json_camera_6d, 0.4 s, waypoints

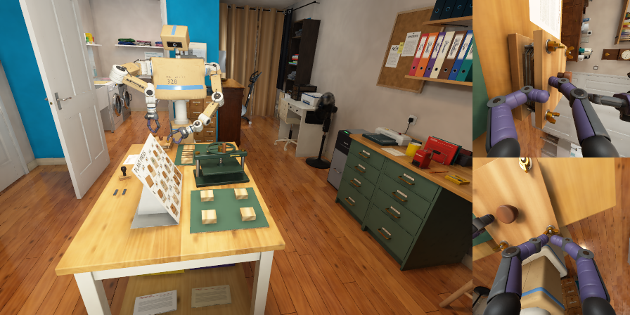R -612 -196 1696, -5 91 42, -97 -15 21, 2, tips 0 -12 145, 0 6 144. L -493 -133 1672, -88 44 -15, -32 -81 -49, 0, tips 0 2 147, 0 -11 108. Base. Camera 1464, 5 -91 -41
{"right": {"position": [-0.612, -0.196, 1.696], "rotation": [-0.252, 0.393, -0.884, -0.967, -0.147, 0.210], "gripper": 0.002, "thumb": [0.000, -0.012, 0.145], "index": [0.000, 0.006, 0.144]}, "left": {"position": [-0.493, -0.133, 1.672], "rotation": [0.341, 0.389, -0.856, -0.318, -0.809, -0.494], "gripper": 0.000, "thumb": [0.000, 0.002, 0.147], "index": [0.000, -0.011, 0.108]}, "base": [0.000, 0.000, 0.000]}

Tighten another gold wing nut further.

{"right": {"position": [-0.613, -0.192, 1.696], "rotation": [0.234, 0.418, -0.878, -0.971, 0.054, -0.233], "gripper": 0.010, "thumb": [0.000, -0.013, 0.145], "index": [0.000, 0.013, 0.146]}, "left": {"position": [-0.491, -0.126, 1.678], "rotation": [0.341, 0.394, -0.853, -0.334, -0.798, -0.502], "gripper": 0.000, "thumb": [0.000, -0.020, 0.134], "index": [0.000, -0.011, 0.109]}, "base": [0.000, 0.000, 0.000]}
